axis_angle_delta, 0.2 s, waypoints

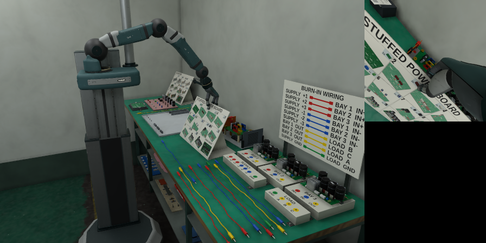R 7 638 1044, 9 -23 -97, -16 96 -24, 0, tips 16 38 124, 23 50 125, 4 49 125. Base. Camera 1537 37 1527, -91 25 -33, 27 96 -3

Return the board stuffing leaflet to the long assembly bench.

position: -0.1 0.6 -0.3; rotation: -0.70 0.15 -0.70 1.4; thumb: 0.4 2.5 -1.1; index: -0.3 -1.3 -0.6; middle: 0.2 -1.2 -0.7
base: 0.0 0.0 0.0
